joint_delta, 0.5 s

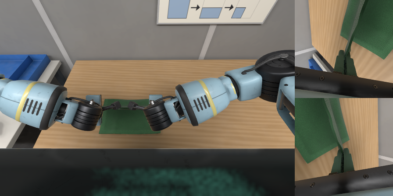R joints 91 15 -115 113 31 -82 24, 435 -29 931, 67 1 -74, 74 0 67, 3. L joints 98 38 -126 125 26 -80 21, 434 214 931, 66 18 -73, -74 0 -67, 3. Torso joints 516. Base. Head 0 52. Camera 89 0 1433, 62 0 -79, 0 -100 0

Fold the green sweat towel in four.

R419468431506366439589498 L349504509504329421546499 B500500500
